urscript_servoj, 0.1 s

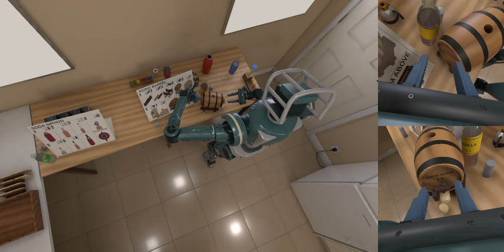R joints 23 47 -66 128 -145 32 7, 331 1 148, 34 80 -50, 92 -40 -1, 46. L joints 67 73 -87 112 -76 44 -46, 426 229 177, 20 -59 -78, -95 -32 -1, 45. Torso joints 487. Base. Camera -90 590 1380, 25 -17 -95, -36 -93 7
servoj([0.4060, 0.8173, -1.1450, 2.2316, -2.5372, 0.5623, 0.1158]) # right
rq_move(149) # right
servoj([1.1760, 1.2825, -1.5173, 1.9488, -1.3236, 0.7763, -0.8054]) # left
rq_move(150) # left
set_torso([0.487])
set_base([0.000, 0.000, 0.0000])

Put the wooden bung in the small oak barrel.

servoj([0.4016, 0.8307, -1.1445, 2.2390, -2.5358, 0.5591, 0.1142]) # right
